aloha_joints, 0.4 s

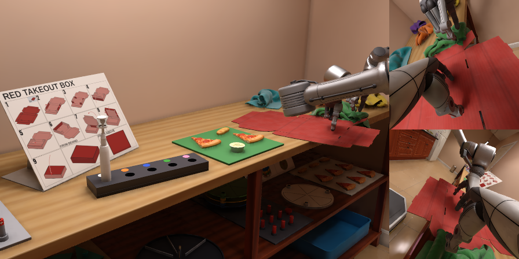R joints 59 83 -67 116 133 -47 -66, 508 -265 950, 0 21 -98, -1 98 21, 41, tips 13 9 127, 16 86 126, 7 47 80, -11 44 72. L joints 65 26 -73 114 51 -71 40, 521 -103 903, -7 13 -99, -51 85 15, 46, tips 12 -8 133, 16 -93 134, 7 -47 80, -11 -43 72. Torso joints 728. Base. Camera -224 1346 1360, 71 -64 -30, -67 -74 0
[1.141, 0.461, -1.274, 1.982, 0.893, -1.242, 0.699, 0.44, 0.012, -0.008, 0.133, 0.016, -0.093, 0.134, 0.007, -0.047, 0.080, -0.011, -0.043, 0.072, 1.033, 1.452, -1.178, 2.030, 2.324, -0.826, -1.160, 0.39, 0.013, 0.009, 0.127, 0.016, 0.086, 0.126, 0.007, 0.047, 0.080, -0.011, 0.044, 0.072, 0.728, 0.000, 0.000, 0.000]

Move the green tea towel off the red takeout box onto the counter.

[1.140, 0.443, -1.302, 1.946, 0.923, -1.256, 0.680, 0.40, 0.012, -0.008, 0.133, 0.019, -0.084, 0.135, 0.007, -0.047, 0.081, -0.011, -0.044, 0.071, 1.157, 1.386, -1.200, 1.817, 2.207, -1.054, -1.094, 0.38, 0.013, 0.013, 0.129, 0.016, 0.089, 0.130, 0.007, 0.047, 0.081, -0.011, 0.044, 0.072, 0.731, 0.000, 0.000, 0.000]
